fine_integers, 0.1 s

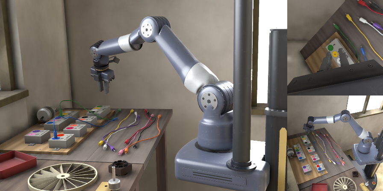R 695 -219 137, 22 -37 -90, -96 7 -26, 24. Base. Camera -314 1203 458, 48 -86 -20, -88 -48 -4
69515,-21858,13651,19699,-22376,6657,2444,0,0,0

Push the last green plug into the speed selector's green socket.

69005,-23954,12211,20368,-20353,7339,2444,-11,-2,2
